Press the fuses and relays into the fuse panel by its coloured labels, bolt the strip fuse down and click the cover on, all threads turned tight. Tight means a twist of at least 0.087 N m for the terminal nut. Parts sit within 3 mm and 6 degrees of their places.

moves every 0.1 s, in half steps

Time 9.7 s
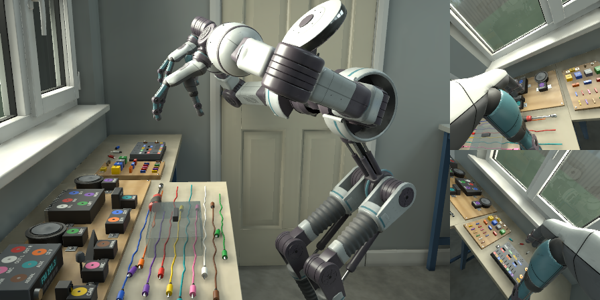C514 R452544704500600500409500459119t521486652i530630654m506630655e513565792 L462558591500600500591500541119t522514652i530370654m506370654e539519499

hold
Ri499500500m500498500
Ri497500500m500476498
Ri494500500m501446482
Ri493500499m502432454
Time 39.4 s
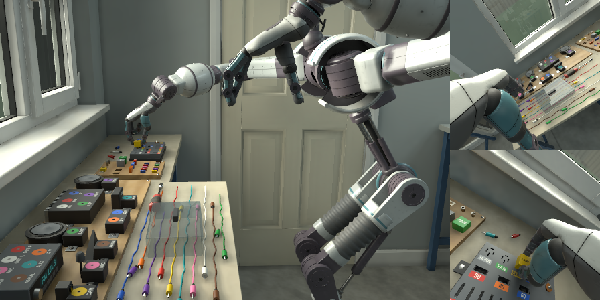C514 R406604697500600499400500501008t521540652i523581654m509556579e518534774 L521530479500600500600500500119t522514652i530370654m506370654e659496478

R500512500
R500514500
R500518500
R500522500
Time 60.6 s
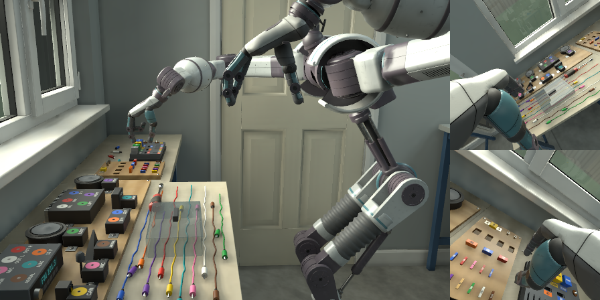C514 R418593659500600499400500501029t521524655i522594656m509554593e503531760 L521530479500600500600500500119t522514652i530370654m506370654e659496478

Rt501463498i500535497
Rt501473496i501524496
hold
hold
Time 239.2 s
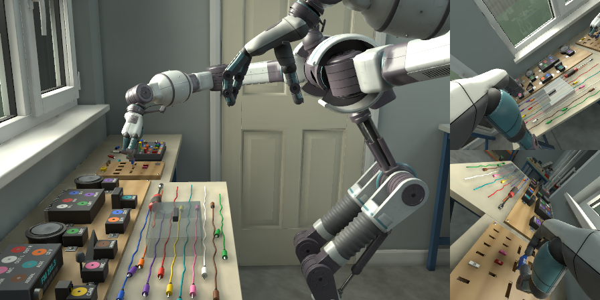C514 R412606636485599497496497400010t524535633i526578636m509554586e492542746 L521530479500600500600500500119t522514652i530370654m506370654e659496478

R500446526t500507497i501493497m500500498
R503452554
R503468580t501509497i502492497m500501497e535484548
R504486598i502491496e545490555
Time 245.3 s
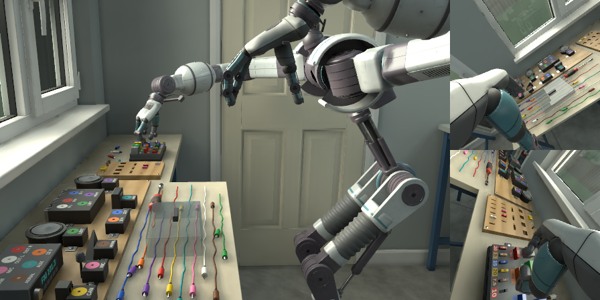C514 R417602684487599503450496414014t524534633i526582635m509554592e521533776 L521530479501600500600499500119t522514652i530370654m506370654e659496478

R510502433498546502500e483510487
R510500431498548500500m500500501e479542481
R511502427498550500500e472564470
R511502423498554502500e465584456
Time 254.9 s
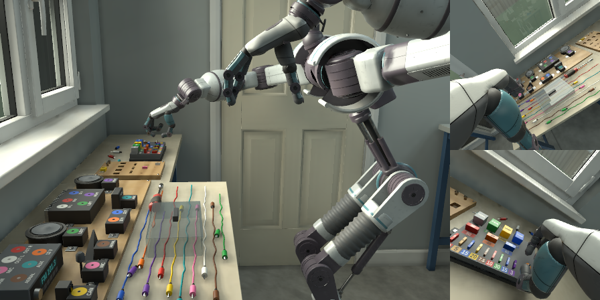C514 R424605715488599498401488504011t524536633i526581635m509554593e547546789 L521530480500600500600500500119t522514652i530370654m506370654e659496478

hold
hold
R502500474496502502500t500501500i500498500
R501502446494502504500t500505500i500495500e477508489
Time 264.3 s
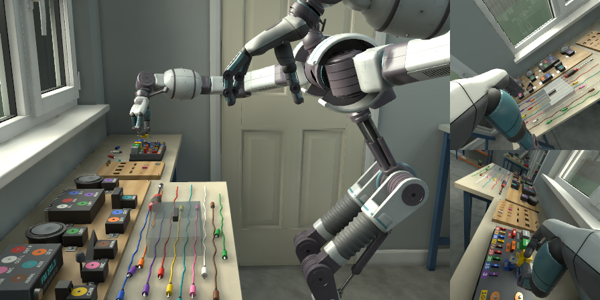C514 R411600708508599494477496403004t524540634i527573636m509555579e515553768 L521530480500600500600500500119t522514652i530370654m506370654e659496478

R523518580502460498500
R515528549502476498500
R507534518502490496500
R502524502
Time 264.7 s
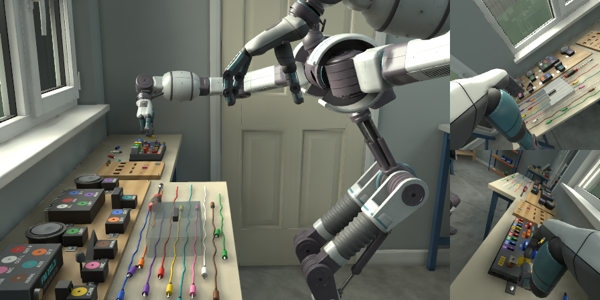C514 R414606720510599496496496400004t524540634i527573636m509555579e514554767 L521530480500600500600500500119t522514652i530370654m506370654e659496478

R498508500
hold
hold
R500504500500498494500
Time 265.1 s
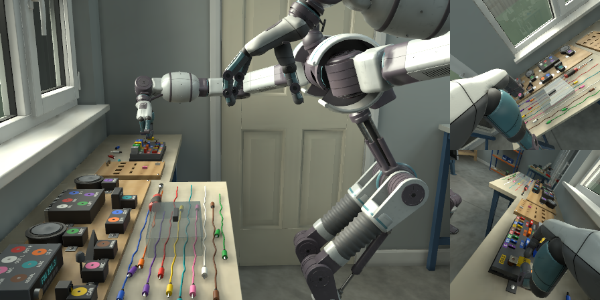C514 R414607720511599496497497400004t524540634i527573636m509555579e514554766 L521530479500600500600500500119t522514652i530370654m506370654e659496478

R498508500501498490500
R496510498500498492500
R500510500
R502510500
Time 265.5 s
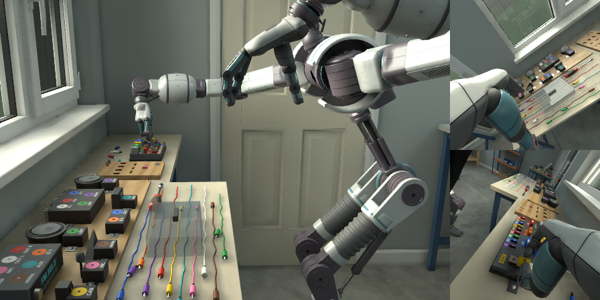C514 R414608719516599497498497400004t524540634i527573636m509555579e511555763 L521530479501600500600499500119t522514652i530370654m506370654e659496478

R502510500
R500510500
R498510500
hold
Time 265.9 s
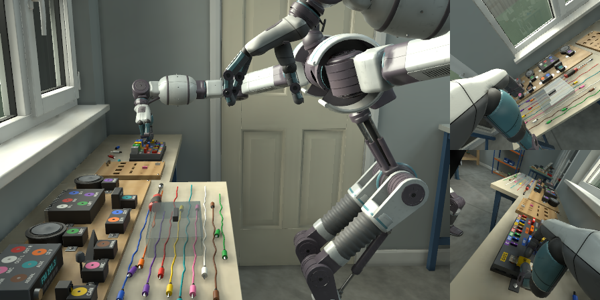C514 R414610720516599497498497400004t524540634i527573636m509555579e511556763 L521530479500600500600500500119t522514652i530370654m506370654e659496478

R500504500
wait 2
Rt501505498i501495498
R500502500t499500500i500499500
R500498500t500499500i500501500
R500494500
R500484500t500498500i500502500
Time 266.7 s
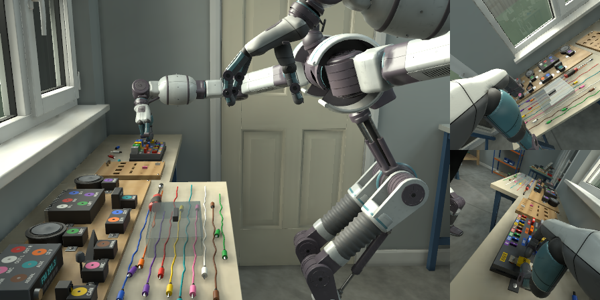C514 R414610720516599497498497400005t524539634i527573636m509555579e511556763 L521530479500600500600500500119t522514652i530370654m506370654e659496478

R502474498500502500500t500496500i499506500m500499505
R504468492500514500500t500495500i499507500m500500507e521484521
R507468484498532502500t500497500i499506499m500500507
R514480475496558506500t500500499m500500508
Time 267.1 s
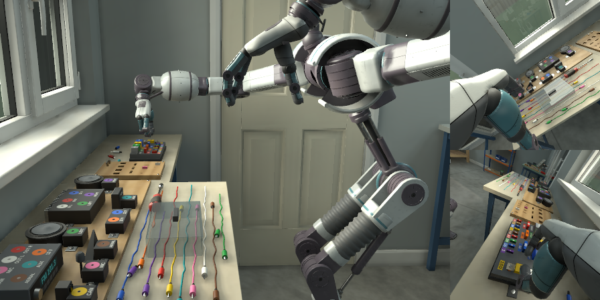C514 R414604718515599495487497401012t524535633i526580636m509555586e514553767 L521530479501600500600499500119t522514652i530370654m506370654e659496478

R520494463496580508500t500501500m500500506
R522498461493584510500t500501500m500500505e608486575
R522498461493576510500
R518498467494562508500
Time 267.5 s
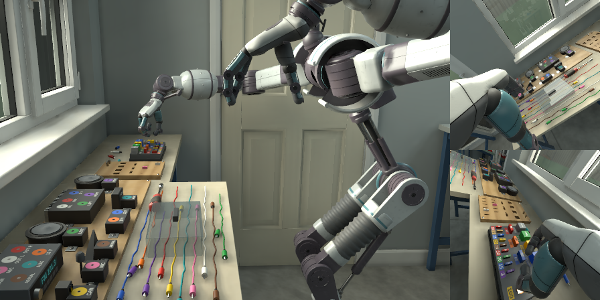C514 R418603710505599487435493424012t524536633i526581635m509555592e534551781 L521530480500600500600500500119t522514652i530370654m506370654e659496478

R514500475494544508500i500499500
R507500486496526506500
hold
hold
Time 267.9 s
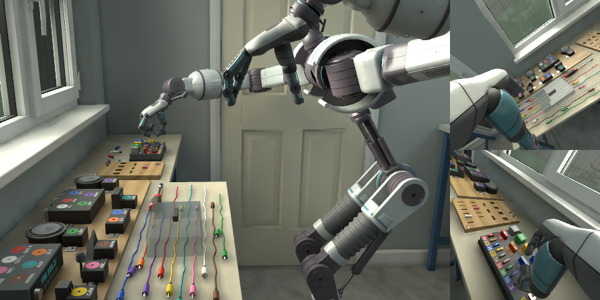C514 R420603706498599484420489441011t524536633i526580635m509555592e540549785 L521530479500600500600500500119t522514652i530370654m506370654e659496478

hold
hold
hold
R507504484500522502500t500502500i500498500
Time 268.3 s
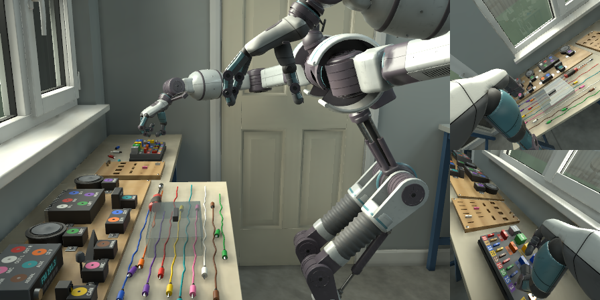C514 R420603706498599484419489442011t524536633i526580635m509555592e540549785 L521530479500600500600500500119t522514652i530370654m506370654e659496478

R512510467498542504500t500504500i500495500
R517510457498550506500t500504500e518526501
R517508457498554506500t500503500i501495500e514554493
R515510457498556508500t500503500i501495500e505574480
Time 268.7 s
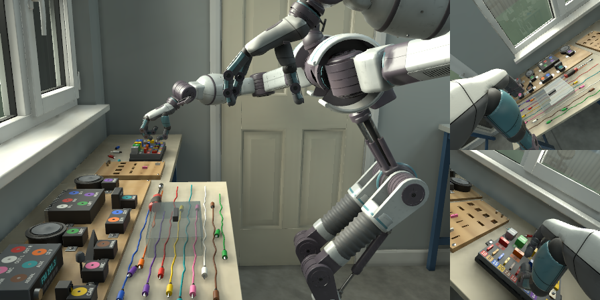C514 R423605697489598484404485476005t524540633i527575635m509555592e544554785 L521530479500600500600500500119t522514652i530370654m506370654e659496478

R513510457500554508500i501495500e494574474
R512512463500548506500t500503500i500495500
R510520473500536504500t500504500i500495500
R505520482500522504500t500504500i500495500
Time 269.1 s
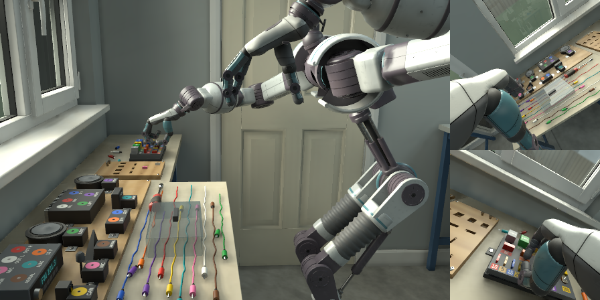C514 R425608690481597487402481507000t524543634i527568635m509555592e542567780 L521530479500600500600500500119t522514652i530370654m506370654e659496478

Rt500504500i501496500
Rt500504500
Rt500505500
Rt500505499i500499500
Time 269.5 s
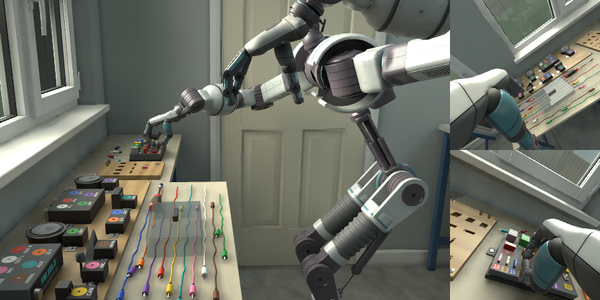C514 R425609690480597488402481509000t524548634i528566636m509555592e541569779 L521530480500600500600500500119t522514652i530370654m506370654e659496478

R500504500t500500499
R500510500t500502499i500497499m500499498
R500516500m500499496
R500520500t501508496i501492496
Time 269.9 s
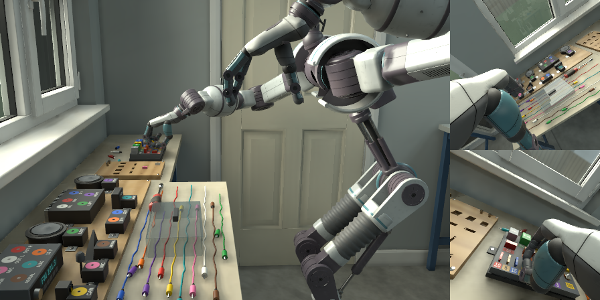C514 R425610690480597488402481509000t524549633i528565636m509554590e541570779 L521530479500600500600500500119t522514652i530370654m506370654e659496478

R500526500t502510495i502490494m500500496
R500532502t503519489i504480486m500500496
R498534502t505526484i506475481m500500496
Rm500500496
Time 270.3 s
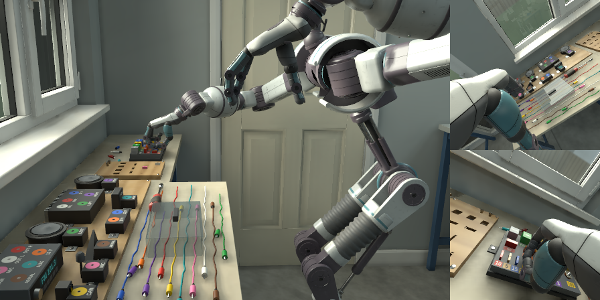C514 R425611690479597488402480509000t524551631i528564634m509554585e542570779 L522530479500600500600500500119t522514652i530370654m506370654e659496478

R498518502m500500496
R498492502m500500496
R496482500m500500497
R498486500m500501497
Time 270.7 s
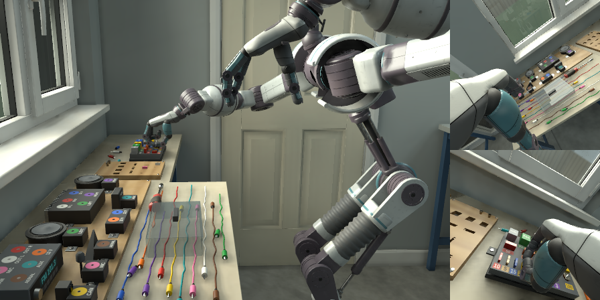C514 R425609690480597488402481509000t524551632i528564634m509554581e541570779 L521530480501600500600499500119t522514652i530370654m506370654e659496478

Rt506525483
Rm500502498
R500498500i506476481m500501499
R498488500t504520485i505480484m500500501e496490502
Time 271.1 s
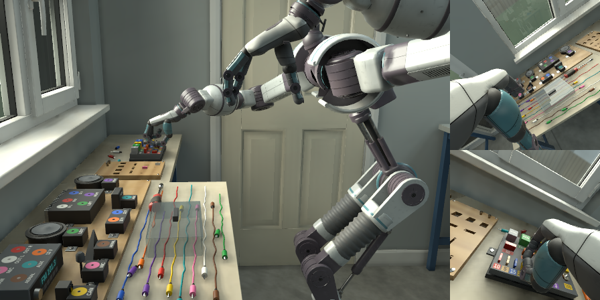C514 R425609690480597488402481509000t524551632i528564634m509556578e541570779 L521530479500600500600500500119t522514652i530370654m506370654e659496478

R496470498t502507494i502494494m500499506e490482503
R479464481502492498500t501492500i500510500m500499509
R455474457506480496500t500487502i499515502m500497511
R432486438506474494500t500487503i498514503m500499509
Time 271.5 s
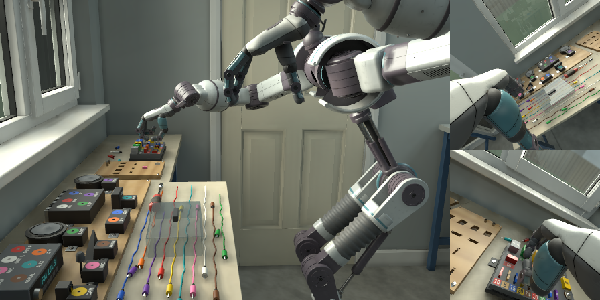C514 R419602684482598489402482499000t524543632i528574635m509553589e535568776 L521530480500600500600500501119t522514652i530370654m506370654e659496478

R422496429506470494500t499492502i498507502
R422500427508470495500
R424498429508470495500t500501500i500499500
R424498427506468496500e418490431
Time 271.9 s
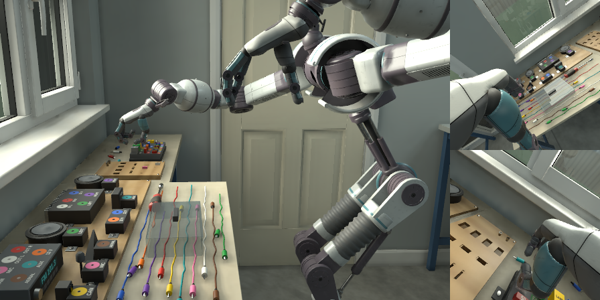C514 R402602668490599492404488476007t524539633i527578636m509554592e516570762 L521530480501600500600499500119t522514652i530370654m506370654e659496478

R422500427506468496500
R426506433506472496500i499499499
R434514438506474496500t500501500
R455524457504482498500
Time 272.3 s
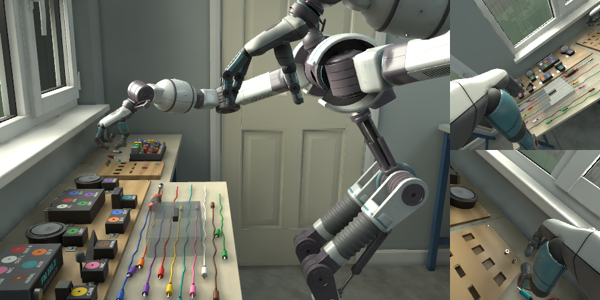C514 R387604654495600495411493456005t524540633i526577635m509554593e500567745 L521530479501600500600499500119t522514652i530370654m506370654e659496478

R479532481502492500500i500499500
R496528500t500501500
hold
Ri500499500
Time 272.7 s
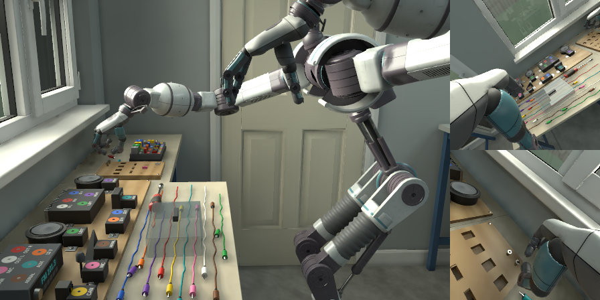C514 R386608653494600495411493454004t524540633i526576635m509554593e498569742 L521530480500600500600500500119t522514652i530370654m506370654e659496478

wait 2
R500502500
hold
R500502500
hold
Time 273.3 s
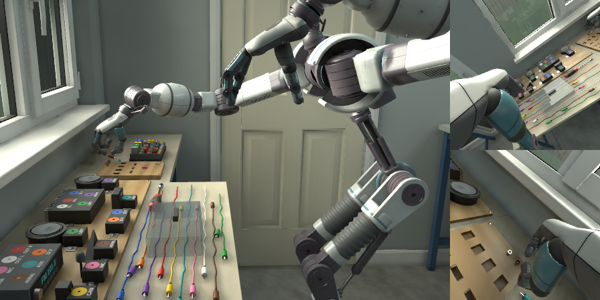C514 R386608653494600495411493454004t524541633i526576635m509554593e499569742 L521530480500600500600500500119t522514652i530370654m506370654e659496478

hold
R500504498
R500514492
R499526484
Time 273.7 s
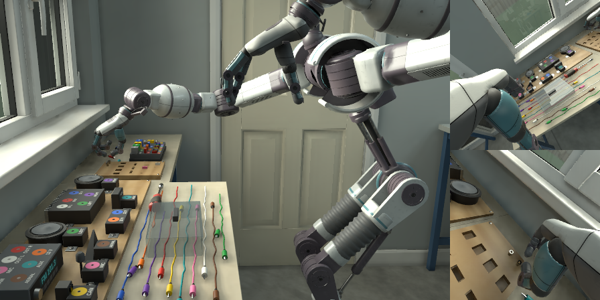C514 R386610652494600495411493454004t524541633i526576635m509554593e499570741 L521530480500600500600500500119t522514652i530370654m506370654e659496478

R499532486
R500528494
R500516500
hold
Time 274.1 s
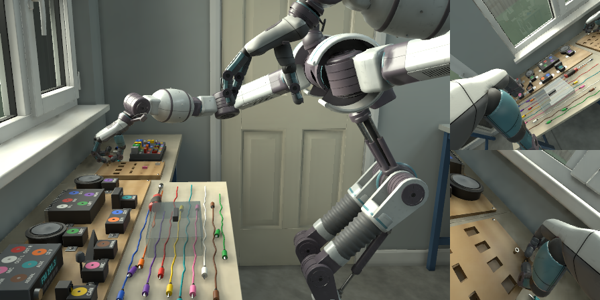C514 R386615650494600495411493454004t524541633i526576635m509554593e499573740 L521530480500600500600500500119t522514652i530370654m506370654e659496478

hold
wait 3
Rt500503500i500497500
Rt500504500i500495500
Rt500504500
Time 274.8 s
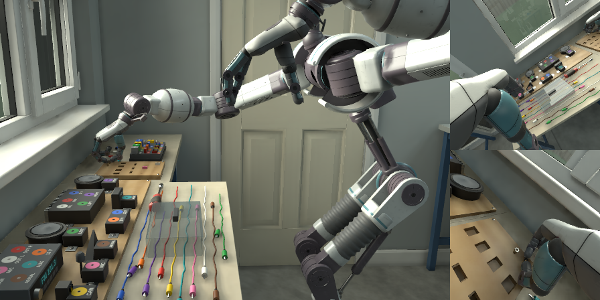C514 R386615650494600495411493454000t524543633i527572635m509554593e499573740 L521530480500600500600500500119t522514652i530370654m506370654e659496478

Rt500504500i500495500
Rt500498500i500495500
Rt500499500i500499500
Rt501502498i501498498m500501499
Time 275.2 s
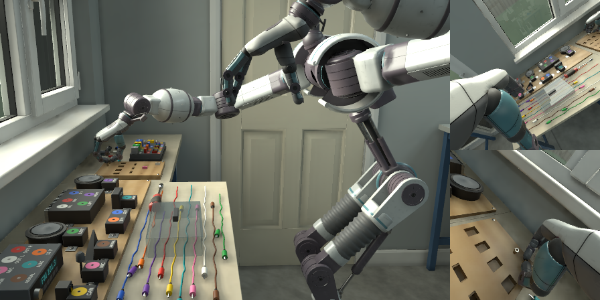C514 R386615650494600495411493454000t524542633i527569636m509554593e499573740 L521530479500600500600500500119t522514652i530370654m506370654e659496478

Rt501507497i501497497m500500496
Rt501508497i501495497
Rm500500496
R500498500i501495498m500500496
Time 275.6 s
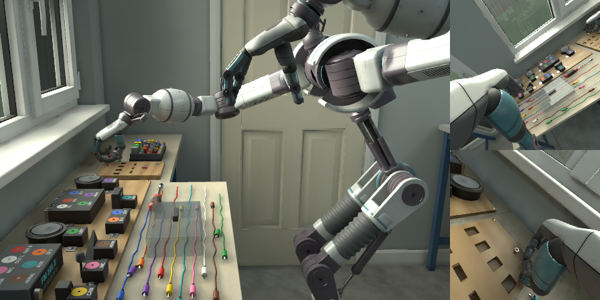C514 R386615650494600495411493454000t524545632i527569635m509554588e499573740 L521530480500600500600500500119t522514652i530370654m506370654e659496478

R500494500m500500496
R498488500i501494497m500500496e496488504
R500484500m500500496
R500468502500498500500
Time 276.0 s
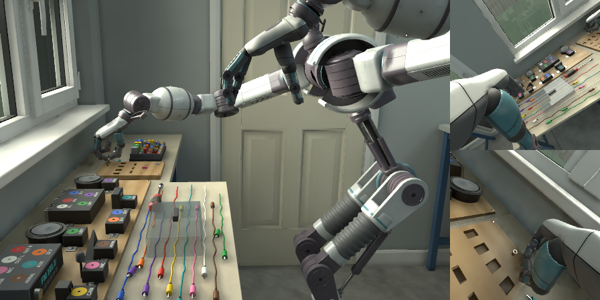C514 R386612650494600495411493454000t524547631i527569636m509554583e498571740 L521530479501600500600499500119t522514652i530370654m506370654e659496478

R503450508500496500500i501493496m500500496
R508444531500484500500
R518454561500468500500
R527470588500456500500m500502498
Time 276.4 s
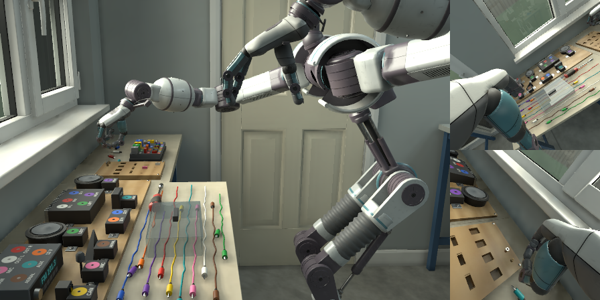C514 R389602659494600495420493440000t524547631i527569636m509554580e500566746 L521530479500600500600500500119t522514652i530370654m506370654e659496478

R532488604498448498500
R533500610498444498500
R533502610500442498500
R533502608500442498500e518488525
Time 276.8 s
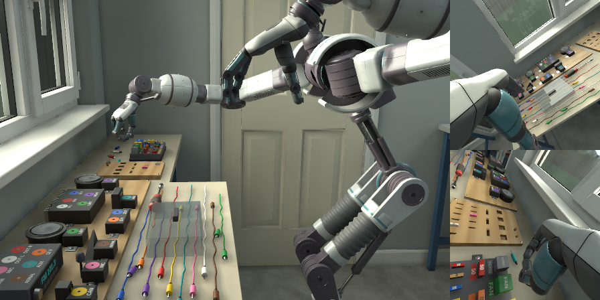C514 R396601682496600494451493413000t524547631i527569636m509556578e508564756 L521530480500600500600500500119t522514652i530370654m506370654e659496478

R533502608500442498500e509484517
R535500610500442496500e500484508
R535502610500442496500e494484502
R533504606500444498500e492482500
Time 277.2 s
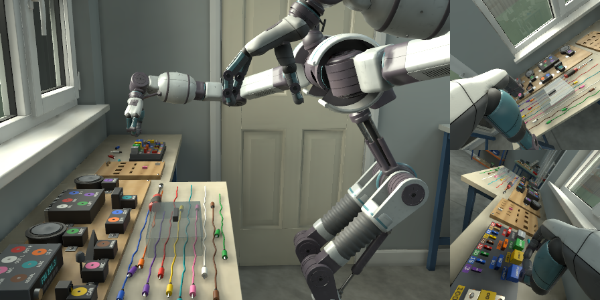C514 R403601705499600492491492401000t524547631i527569636m509556578e509561759 L521530480500600500600500500119t522514652i530370654m506370654e659496478

R534506602502446498500
R527518580502458496500
R513532541502478496500
R503534512502492496500
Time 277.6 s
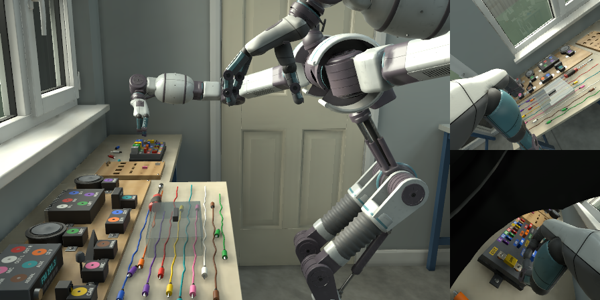C514 R408606719501600493516492402000t524547631i527569636m509556578e508559759 L521530480500600500600500500119t522514652i530370654m506370654e659496478

hold
R500504500t501503500i502492495
hold
hold
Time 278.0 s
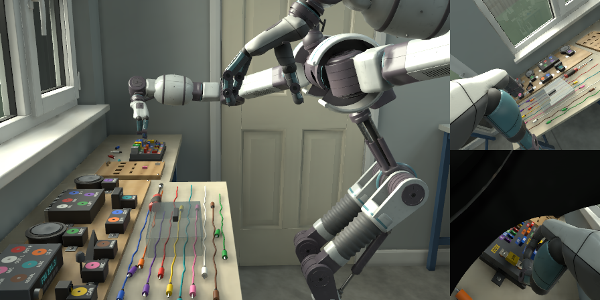C514 R408607719502600493516493402000t525547632i528569636m509556578e507560758 L521530479500600500600500500119t522514652i530370654m506370654e659496478

hold
hold
hold
hold
R500498498e500490504
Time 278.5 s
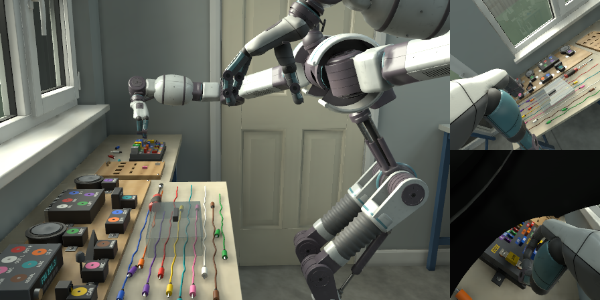C514 R408607719502600493516493402000t525547632i528569636m509556578e507560758 L521530479500600500600500500119t522514652i530370654m506370654e659496478

Re501472512
Re501462516
Re501462514
R500500502e499462512
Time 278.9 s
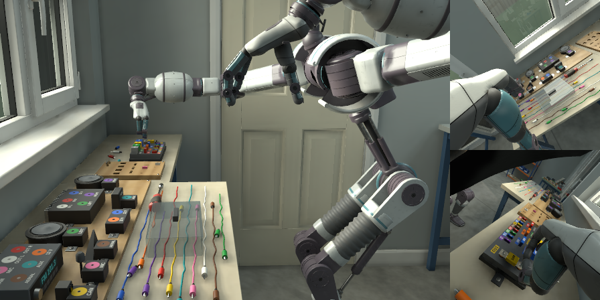C514 R408607719502600494516493402000t525547632i528569636m509556578e507553760 L521530479500600500600500500119t522514652i530370654m506370654e659496478

Re499462510
Re500462508
Re496462506
Re498462506
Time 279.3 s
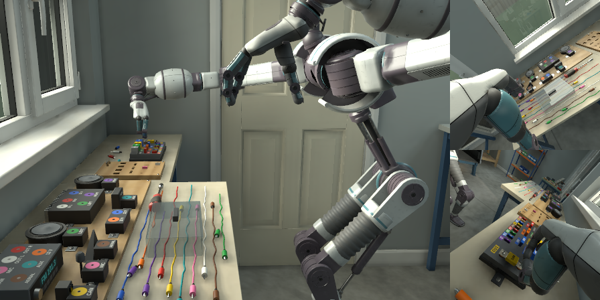C514 R408607719503600493516493402000t525547632i528569636m509556578e506545762 L521530479500600500600500500119t522514652i530370654m506370654e659496478

Re494464504
Re494462502
Re498466502
hold
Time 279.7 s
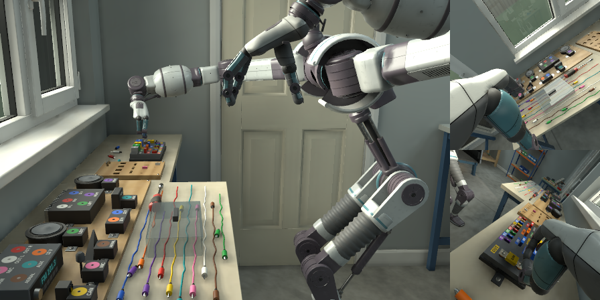C514 R408607719502600493516493402000t525547632i528569636m509556578e505537762 L521530479501600500600499500119t522514652i530370654m506370654e659496478

hold
hold
hold
R500506500
R500512500
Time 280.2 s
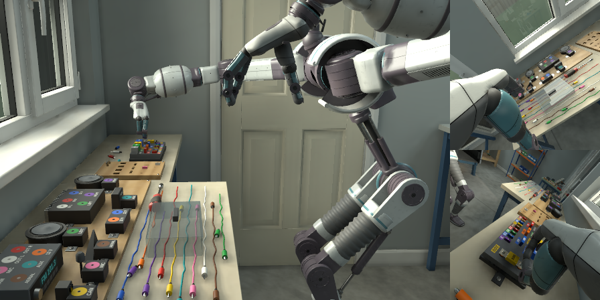C514 R408608719502600493516493402000t525547632i528569636m509556578e505537762 L521530479500600500600500500119t522514652i530370654m506370654e659496478

R500514500
R500510500500500502500
R500508500
R500508502
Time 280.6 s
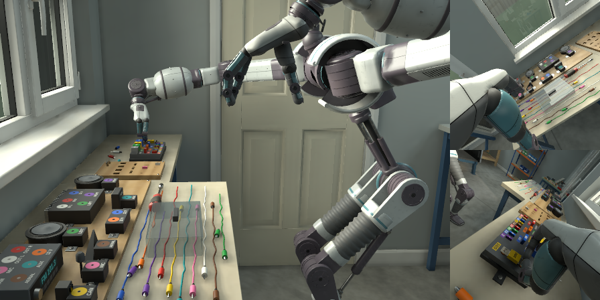C514 R408610719502600493516493402000t525547632i528569636m509556578e505538762 L521530480500600500600500500119t522514652i530370654m506370654e659496478

hold
hold
hold
Rt500501500i500496497
R500500500t500499500i500501500
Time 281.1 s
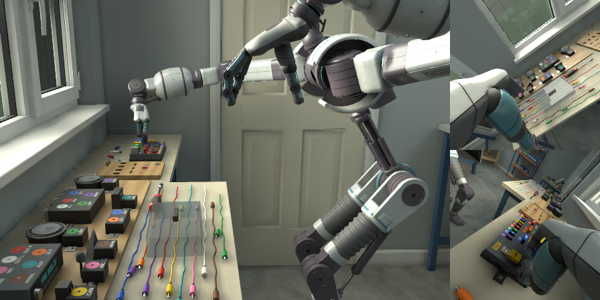C514 R408610719502600493516493402000t525547632i528569636m509556578e505538762 L521530479500600500600500500119t522514652i530370654m506370654e659496478

R500496500
R498492500t500499500
R498482498t500499500i500501500
R498474496t500498500i500502500e502484502
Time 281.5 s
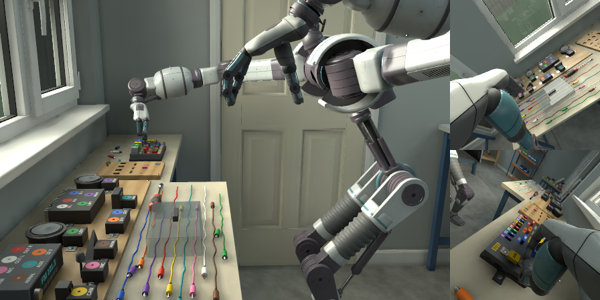C514 R407608719502600493516493402000t524545632i528570636m509556578e505538763 L521530480500600500600500500119t522514652i530370654m506370654e659496478

R495468482500508500500t500496500i499506500m500499504e500478504
R488466461500520500500t500496501m500499507
R480478429500534500500m500500507
R472492404500546500500m500500507
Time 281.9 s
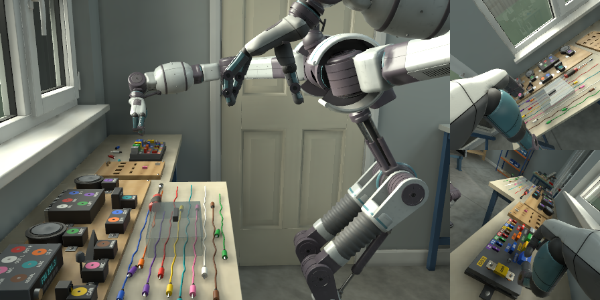C514 R405602711501600493502493400003t524541633i527575636m509555584e506534764 L521530480500600500600500500119t522514652i530370654m506370654e659496478

R467500392500552500500m500500507e498488500
R467500390498554502500e494480498
R469498390498554504500m499499504e490478493
R471498392498554504500e483472485
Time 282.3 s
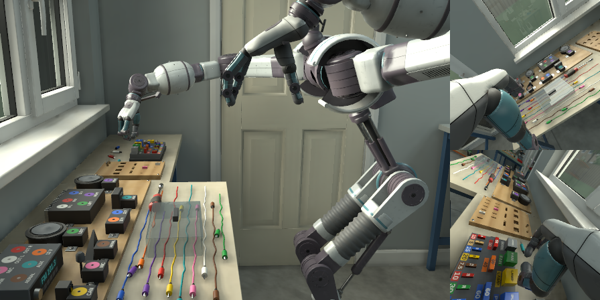C514 R398602687499600494464494407004t524541633i527576636m509555591e505530762 L521530479501600500600499500119t522514652i530370654m506370654e659496478

R470498394498552504500e474460474
R470498396498548504500m500500501e466452464
R474500406498544502500e463442456
R477498416498540502500e459428445
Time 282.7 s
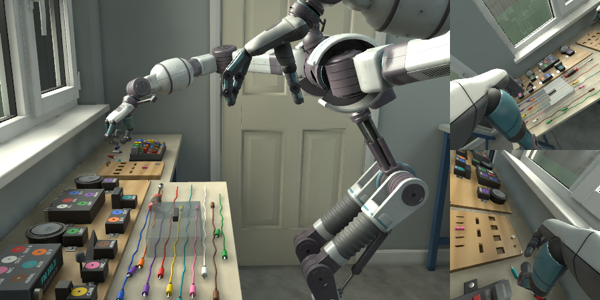C514 R392602666497600494433493426004t524541633i527576636m508554593e497520755 L521530479501600500600499500119t522514652i530370654m506370654e659496478

R479500423500538502500e458424435
R479502425500536502500e458440431
R481508425500536502500e462482440 Le502502500
R482518437502530502500e471518456
